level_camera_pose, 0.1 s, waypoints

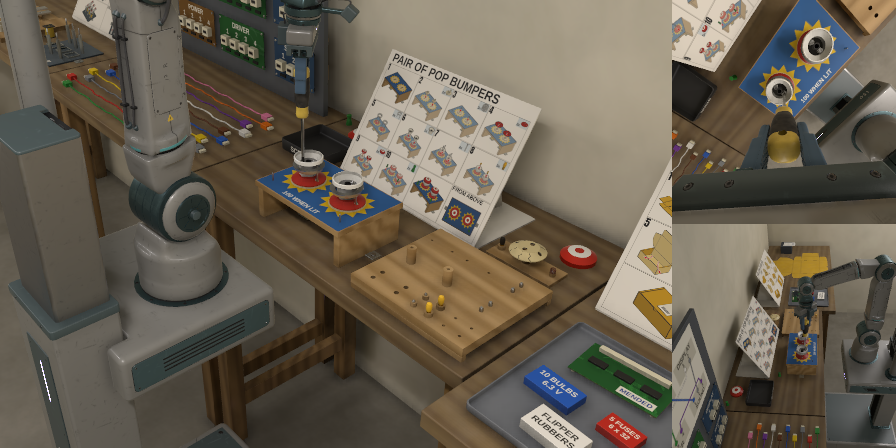R -58 551 1385, -3 100 2, -9 2 -100, 31. Base. Camera 821, 1 53 85, 100 -1 0
R485638596497600502491502400031 B500500500

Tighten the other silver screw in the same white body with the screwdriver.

R485638596497600500540501408021
